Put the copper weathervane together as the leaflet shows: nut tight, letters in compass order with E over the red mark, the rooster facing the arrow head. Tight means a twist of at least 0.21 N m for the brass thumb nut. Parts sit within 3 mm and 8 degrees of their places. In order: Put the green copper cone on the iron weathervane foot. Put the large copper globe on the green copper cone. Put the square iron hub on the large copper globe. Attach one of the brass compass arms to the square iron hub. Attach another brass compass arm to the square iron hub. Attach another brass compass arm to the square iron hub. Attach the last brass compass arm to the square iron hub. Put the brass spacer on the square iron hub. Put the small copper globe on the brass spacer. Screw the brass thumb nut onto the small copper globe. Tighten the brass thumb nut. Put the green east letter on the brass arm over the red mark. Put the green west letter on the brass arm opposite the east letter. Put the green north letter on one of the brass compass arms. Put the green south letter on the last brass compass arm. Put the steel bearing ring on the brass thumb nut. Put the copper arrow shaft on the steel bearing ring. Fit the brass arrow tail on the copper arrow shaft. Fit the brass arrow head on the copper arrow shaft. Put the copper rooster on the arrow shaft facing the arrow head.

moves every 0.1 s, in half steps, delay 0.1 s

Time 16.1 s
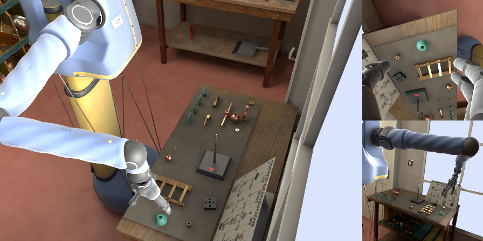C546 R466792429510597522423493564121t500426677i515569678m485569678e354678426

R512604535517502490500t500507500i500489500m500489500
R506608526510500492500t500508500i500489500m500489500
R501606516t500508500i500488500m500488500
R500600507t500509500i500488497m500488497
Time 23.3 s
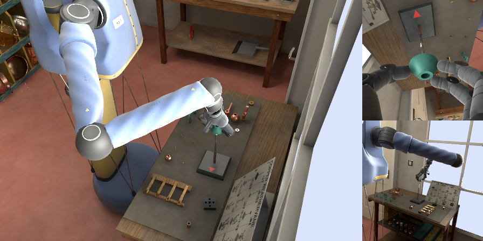C546 R534779510516592535422490562040t500468659i515534661m485526658e425702430

R496498502t500509497i500486495m500499500
hold
hold
hold
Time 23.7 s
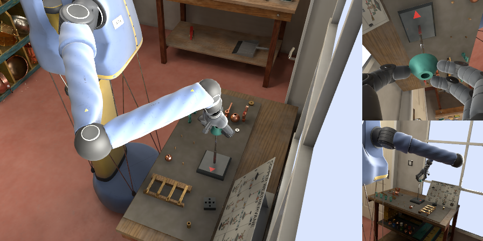C546 R534780510517592535422490562040t500468659i515534661m485526658e425701429

hold
R499496504
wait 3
R498518503
R495538504
R495542504
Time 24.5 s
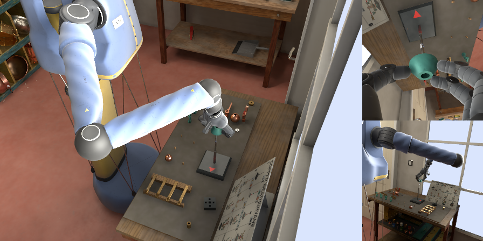C546 R534781510517592535422490562040t500468659i515534661m485526658e425702429

R499532502
R499526502
R498528503
R498540503
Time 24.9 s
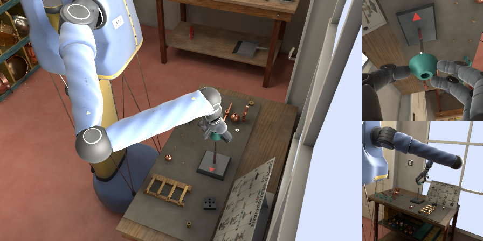C546 R533789510516592535422490562040t500468659i515534661m485526658e424706430

R498556503
R498576503
R499584504
R498574503e497528508
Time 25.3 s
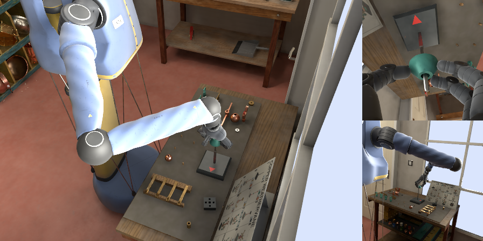C546 R533802510516592535422490562040t500468659i515534661m485525658e424711431

R498554503
R498538503
R498530503
R499530502
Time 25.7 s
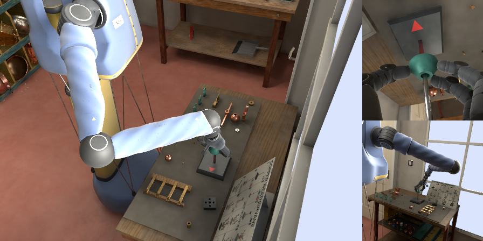C546 R533815510516592535422490562040t500468659i515534661m485525658e424716433

R497542500
R499558502
R499572502
R496572502t500509496i500486494m500497499
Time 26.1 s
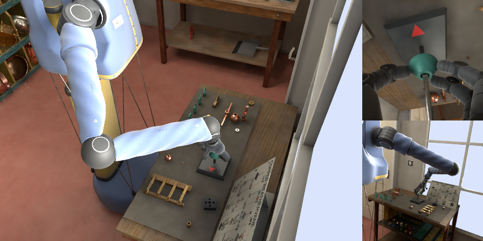C546 R534825510516592535422490562039t500468659i515534661m485526658e425721435

R498558503
R498538503
R499522502
R499508502
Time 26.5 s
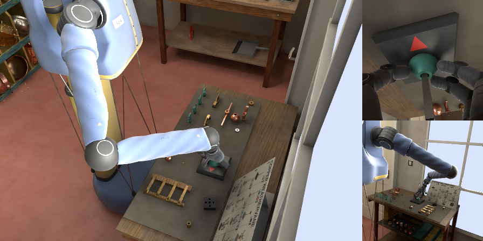C546 R533838510516592535422490562039t500468660i515534661m485525658e425727437

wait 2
Rt500505498i500493497m500499500
Rt500501500i500499500m500500501
Rt500498500i500501503m500502500
Rt500497500i500503505m500503500
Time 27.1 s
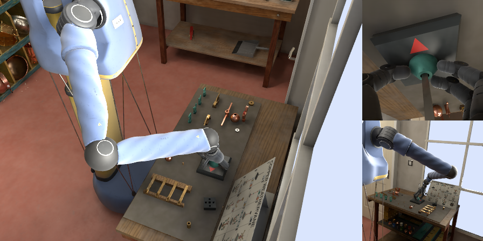C546 R534839510517592535422490562040t500468659i515534661m485526658e425727437

Rt500495500i500504507m500504500
Rt500494504i500503507m500508505
Ri500504508m500508506
Rt500498503i500507508
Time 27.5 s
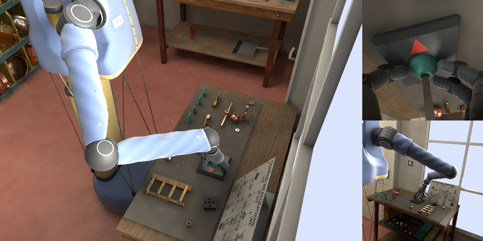C546 R533839510516592535422490562047t500463660i515535665m485530659e425727437

Ri500510509m500503502
Ri500513509m500502501
R497500505i500514509
R492484501i500515507e487488491
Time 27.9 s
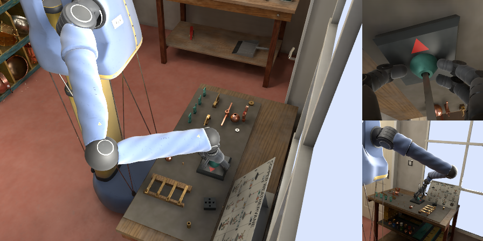C546 R533838509515592535422489562052t500461663i515536669m485536664e426726437

R483470493i500516506
R473460479i500510501
R470458469i500495494
R474466474i500491491
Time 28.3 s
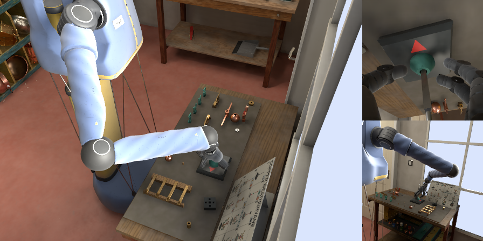C546 R531833507516592535422490562060t500461663i515551677m485537664e422722434

R483478486
R493490495i500493493
R500496500
hold
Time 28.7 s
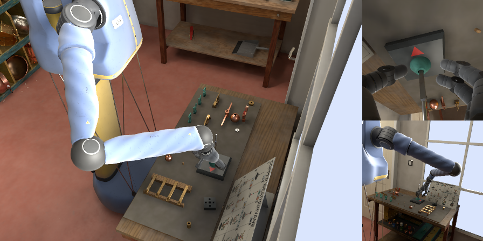C546 R527829502517592535422491562055t500461663i515541668m485537664e417719432

hold
hold
hold
R497498500
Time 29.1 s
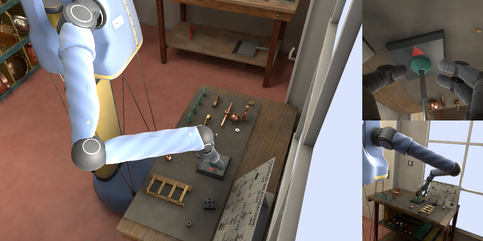C546 R527829502517592535422490562054t500461663i515537665m485537664e417719432

hold
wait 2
Rt500498503i500503502m500503503
R498496503t500486511i500514510m500514510
Rt500467516i500533515m500533515
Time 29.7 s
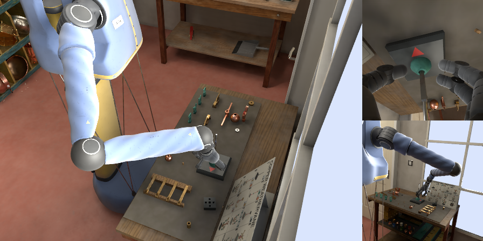C546 R527829502517592535422490562055t500461663i515538665m485538665e417719432

Rt500456511i500545511m500545511
Rt500462504i500539504m500539504
hold
Rt500491498
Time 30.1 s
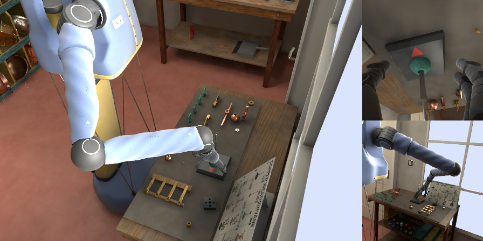C546 R527829502517592535422490562143t500417679i515582680m485583679e417719432

Rt500497499
hold
R499484502t500508500i500491500m500491500
R499462502t500512500i500488500m500488500
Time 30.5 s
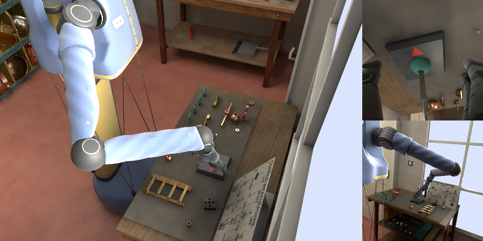C546 R527829502517592535422490562152t500408677i515591678m485591678e417719432

R501438506m500489499
R502416511500502500500t500508499i500491499m500490499
R509404521500508500500t500507499i500490499m500489499
R514404536499512502500t500507499i500489499m500488500e516468494
